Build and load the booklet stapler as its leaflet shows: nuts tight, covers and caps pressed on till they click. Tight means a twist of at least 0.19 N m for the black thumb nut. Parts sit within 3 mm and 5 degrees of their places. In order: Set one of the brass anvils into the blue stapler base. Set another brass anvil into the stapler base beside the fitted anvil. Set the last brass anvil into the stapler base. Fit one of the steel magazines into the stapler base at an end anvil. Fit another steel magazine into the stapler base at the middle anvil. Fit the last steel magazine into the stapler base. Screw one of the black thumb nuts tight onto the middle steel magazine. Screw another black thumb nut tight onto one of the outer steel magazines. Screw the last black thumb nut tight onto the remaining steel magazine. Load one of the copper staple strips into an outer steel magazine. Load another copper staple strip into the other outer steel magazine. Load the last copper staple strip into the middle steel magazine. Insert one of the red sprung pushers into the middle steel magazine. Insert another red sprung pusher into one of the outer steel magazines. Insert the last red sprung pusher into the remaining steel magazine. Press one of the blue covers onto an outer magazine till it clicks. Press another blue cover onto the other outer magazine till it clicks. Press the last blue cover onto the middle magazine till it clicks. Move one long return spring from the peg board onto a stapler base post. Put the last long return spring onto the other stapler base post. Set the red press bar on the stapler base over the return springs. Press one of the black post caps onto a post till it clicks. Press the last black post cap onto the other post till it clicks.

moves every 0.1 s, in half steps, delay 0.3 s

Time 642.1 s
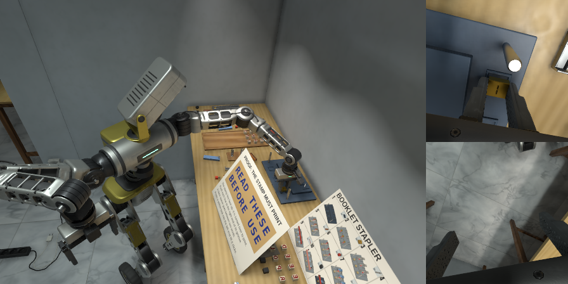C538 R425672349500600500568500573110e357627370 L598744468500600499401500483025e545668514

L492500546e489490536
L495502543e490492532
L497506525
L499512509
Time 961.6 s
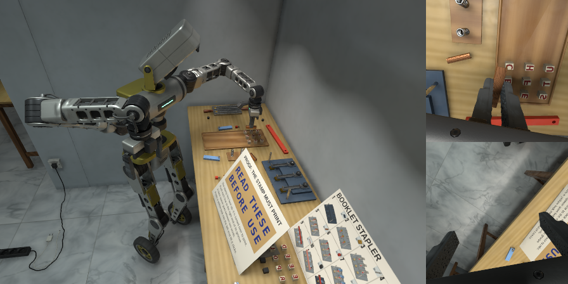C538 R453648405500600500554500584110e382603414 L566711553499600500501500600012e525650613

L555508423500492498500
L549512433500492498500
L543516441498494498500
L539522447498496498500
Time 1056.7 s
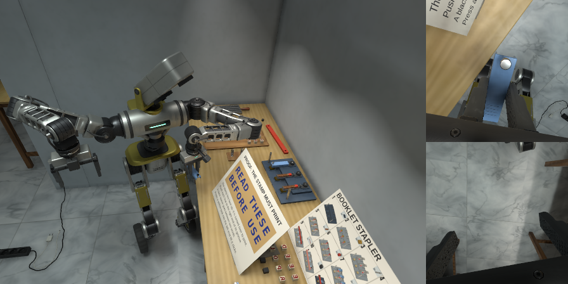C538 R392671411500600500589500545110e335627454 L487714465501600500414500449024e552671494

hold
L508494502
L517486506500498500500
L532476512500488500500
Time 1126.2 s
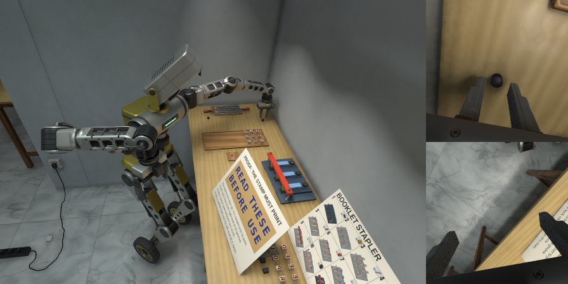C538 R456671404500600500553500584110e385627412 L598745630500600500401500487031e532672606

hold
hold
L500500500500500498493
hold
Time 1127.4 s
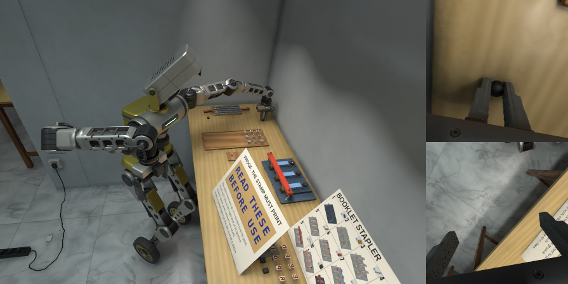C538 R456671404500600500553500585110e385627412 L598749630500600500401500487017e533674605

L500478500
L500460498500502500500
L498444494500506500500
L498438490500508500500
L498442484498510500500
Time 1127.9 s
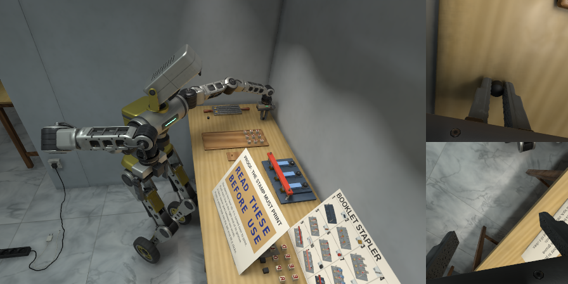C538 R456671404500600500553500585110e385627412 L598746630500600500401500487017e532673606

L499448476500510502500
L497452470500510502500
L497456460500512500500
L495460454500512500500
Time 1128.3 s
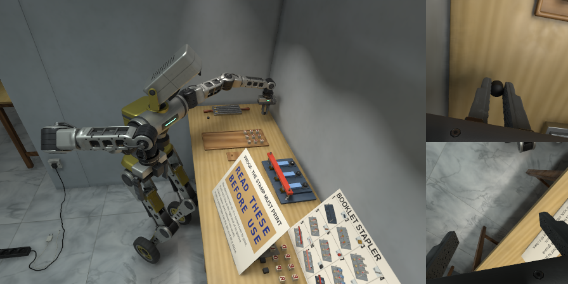C538 R456671404500600500553500585110e385627412 L598733627501600500400501494017e528669611

L495466446500514500500
L494472438500516500500
L494478432500518502500
L494484428498520502500
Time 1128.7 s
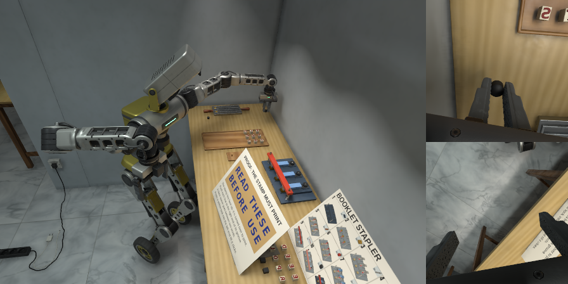C538 R456671404500600500553500585110e385627412 L597723618501600500400501503017e525667614

L494490418498522500500
L492496410500524500500
L491498398500528500500
L489500386498532500500e523484477
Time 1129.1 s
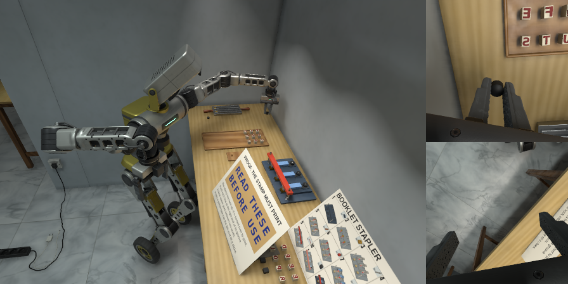C538 R456671404500600500553500585110e385627412 L596718602500600500402500517017e524667614

L489500380498536500500e531480469
L489498378500534500500e531478463
L489500378500534500500
L491498378498532500500
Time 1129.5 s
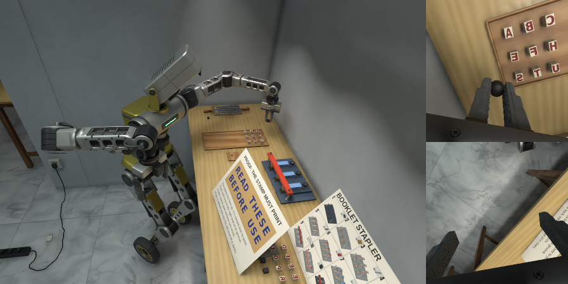C538 R456671404500600500553500585110e385627412 L594718579501600500408501539017e528665611

L489502378498530500500
L489504380500528500500
L491506388500524500500e536484429
L493510398498520500500e530486431
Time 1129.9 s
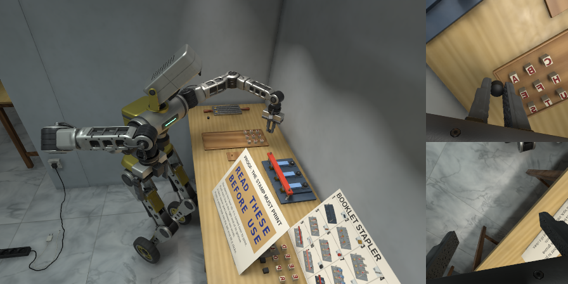C538 R456671404500600500553500585110e385627412 L591718551500600500421501561017e536661601

L492516414498516500500
L494520434500512500500
L497520460
L499518480
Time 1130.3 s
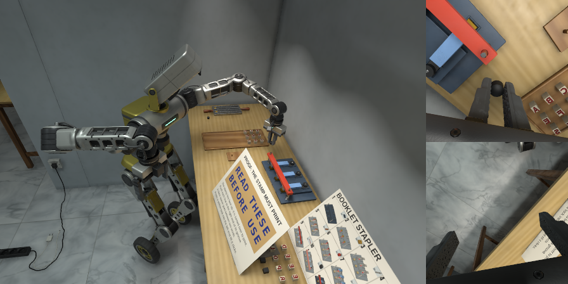C538 R456671404500600500553500584110e385627412 L589720527500600500433500574017e544658585

L500510494
hold
L500500500
hold
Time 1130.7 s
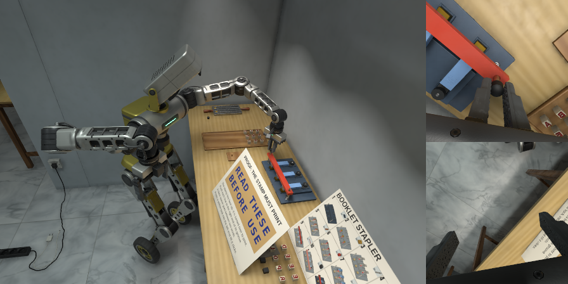C538 R456671404500600500553500585110e385627412 L589724519500600500436500577017e546659577

L500500500500502500500
L500504500
L500506500500500500500
L500508500
L500510500
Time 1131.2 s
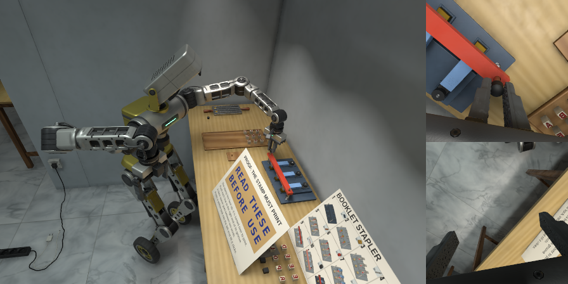C538 R456671404500600500553500585110e385627412 L589724519500600500436500577017e547659577

L500510500
L500510500
L500508500
hold
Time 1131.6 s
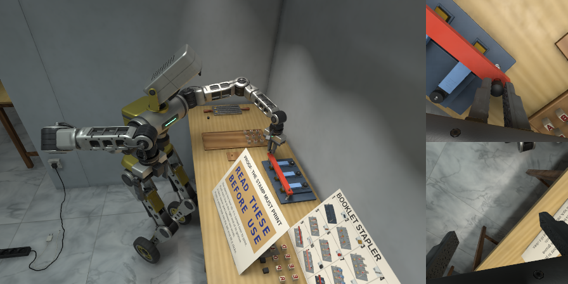C538 R456671404500600500553500585110e385627412 L589726519500600500436500577017e547660577

hold
hold
L500504500
L500508500
L500510500
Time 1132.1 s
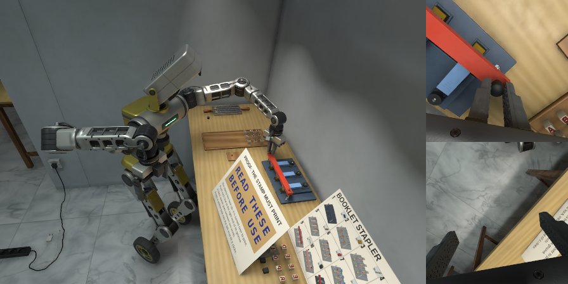C538 R456671404500600500553500585110e385627412 L589728519500600500436500577017e547660577

L500510500
L500512500
L500514500
hold
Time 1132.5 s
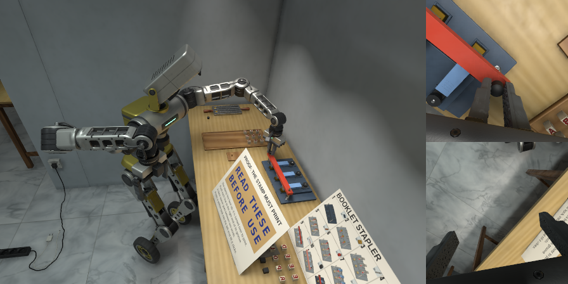C538 R456671404500600500553500585110e385627412 L589729519501600500436501577017e547661577

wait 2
L500506498
L500500498
L500498498
L500496498
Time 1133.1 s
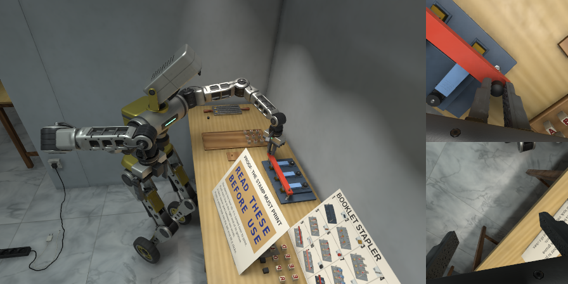C538 R456671404500600500553500585110e385627412 L589729519501600500436500577017e547661577

hold
hold
hold
L500496498498500500510
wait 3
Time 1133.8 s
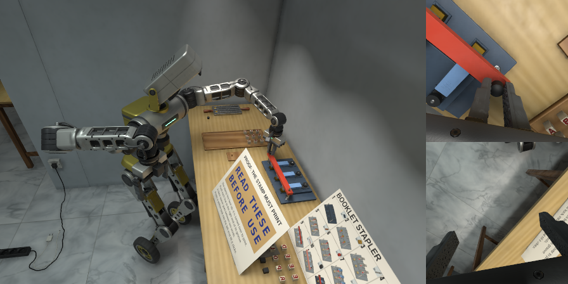C538 R456671404500600500553500585110e385627412 L589729519500600500436500577017e547661577

hold
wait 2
L500492502
L500482502
L500468500
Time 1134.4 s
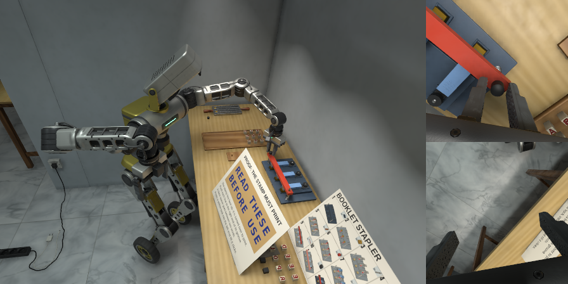C538 R456671404500600500553500585110e385627412 L589728519500600499436501577027e547661577

L498460500
L500464500e498480498
L500476500
hold
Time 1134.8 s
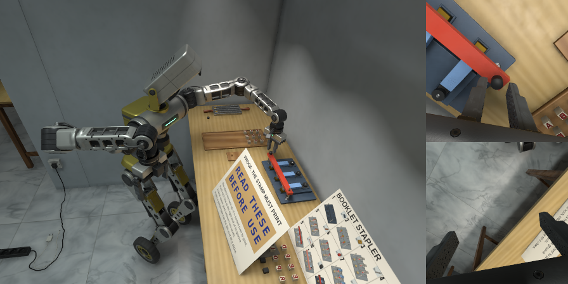C538 R456671404500600500553500585110e385627412 L589723519500600499436501577027e546660578

L500498500
hold
hold
hold
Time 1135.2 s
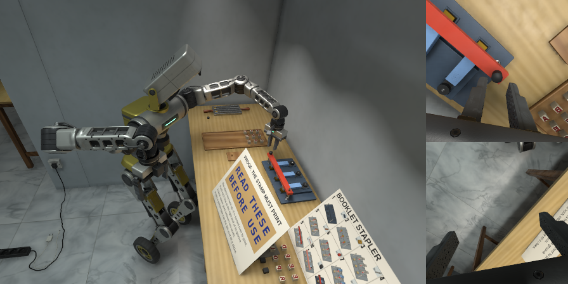C538 R456671404500600500553500585110e385627412 L589719519500600499436501577027e546657578

B500500507
B500500520
B500500535
R502500502 L500500504 B500500547
B500500557
R502500500 L500500502 B500500565
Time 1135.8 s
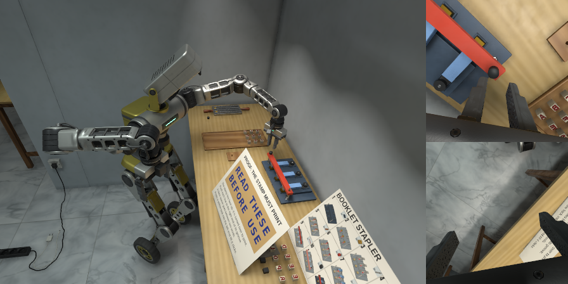C538 R459671404500600500551500586110e388627410 L588719523500600499434501575027e544657581

B500500570
B500500572
B500500570
B500500565
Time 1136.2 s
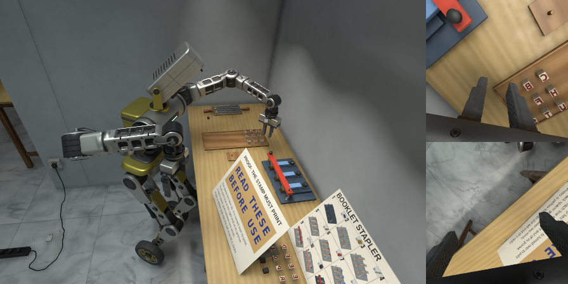C538 R478671410500600500536500593110e407626404 L585719550500600499422501563027e532657599

B500500558
B500500549
B500500537
R498500499 L501500498 B500500523
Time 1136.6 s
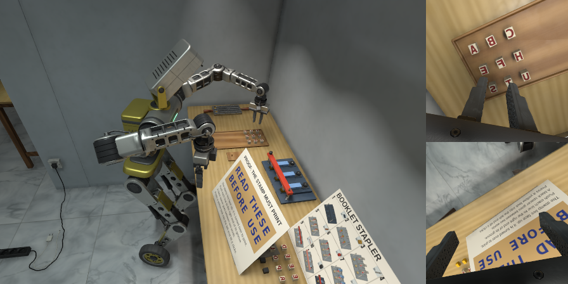C538 R501671422500600500515500599110e432626401 L575719581501600499411501545027e512657618

hold
L502500497
R499500497
hold
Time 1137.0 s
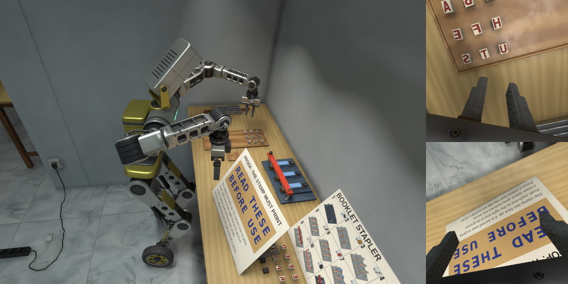C538 R512671430500600500503500600110e446626401 L567719597501600499406501534027e500657626

hold
hold
L491500504500500500515
L479500511
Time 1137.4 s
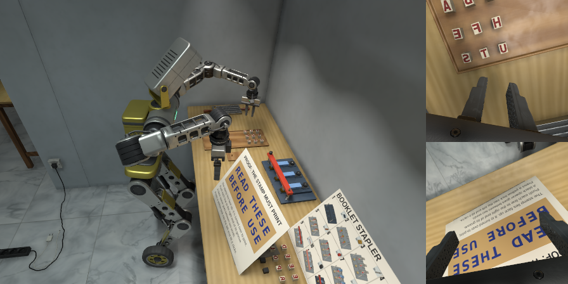C538 R511671430500600500503500600110e446627401 L567719597501600499406501534027e500657626

L460500522
L440500531
L422500541500502500500
L411500548
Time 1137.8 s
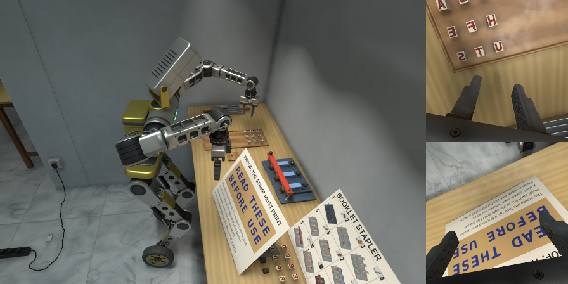C538 R511671430500600500503500600110e446627401 L564719599501600499406501534042e499657628

L406498550
L404500548501502503500
L407502548
L409504547501502503500
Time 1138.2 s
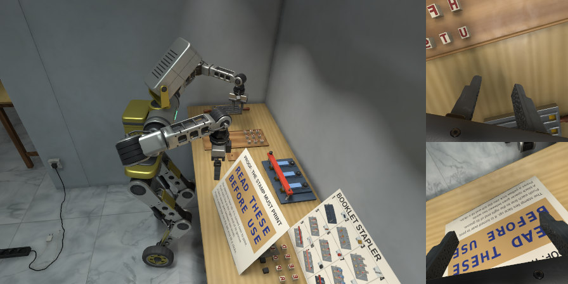C538 R511671430500600500503500600110e446627401 L546719608501600499406501535042e483660639

L412506547500502500500
L419512544500502500500
L427518537501502503500e420540500
L437524534501502503500e430540494
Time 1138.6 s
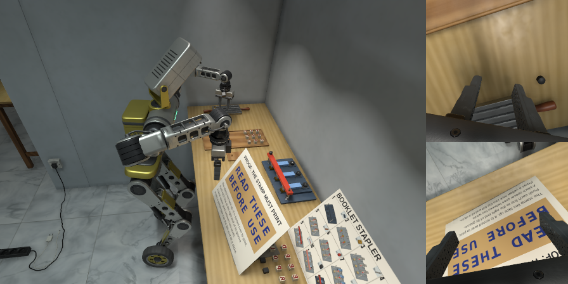C538 R511671430500600500503500600110e446627401 L525719619501600500407501536042e462668647

L447530528e437534491
L455536524e445526489
L465542518
L478544512502502501500
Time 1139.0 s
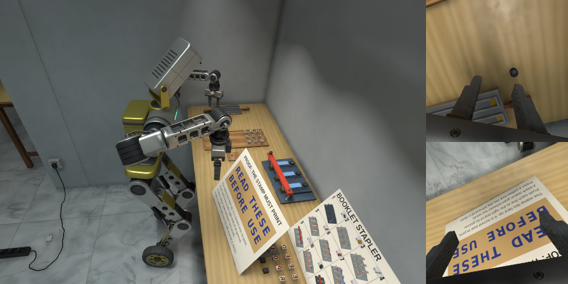C538 R511671430500600500503500600110e446627401 L510724627501600500407501537042e443677647

L487538506
L494526501500500500500
L497514501
hold
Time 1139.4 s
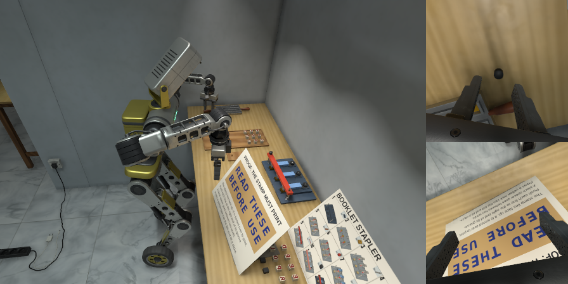C538 R511671430500600500503500600110e446627401 L503733630500600500408500538042e433681645

hold
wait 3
L503498499
hold
L502500501
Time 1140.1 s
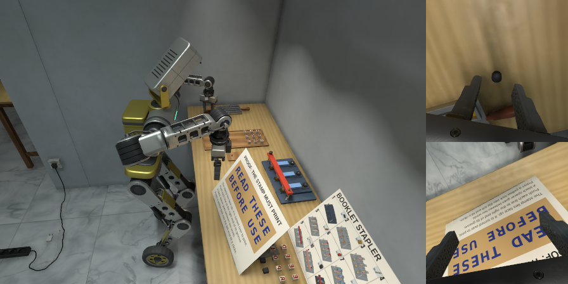C538 R511671430500600500503500600110e446627401 L503735630500600500408500538042e432681645

hold
hold
L501508503500500500493
L501518506
L501532510500500500494
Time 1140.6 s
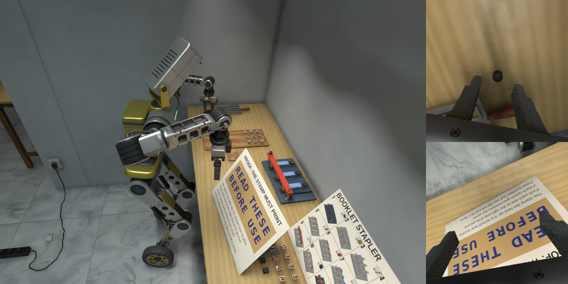C538 R511671430500600500503500600110e446627401 L503735630500600500408500538042e432681645

L500544512e500502500
L500546507e504502500
L501538503e502500501
L500528500e504502500
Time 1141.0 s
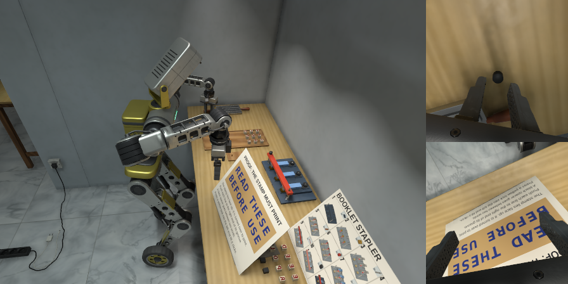C538 R511671430500600500503500600110e446627401 L503739632500600500408500538031e432680645

L500518500e504500500
L500510500
hold
hold
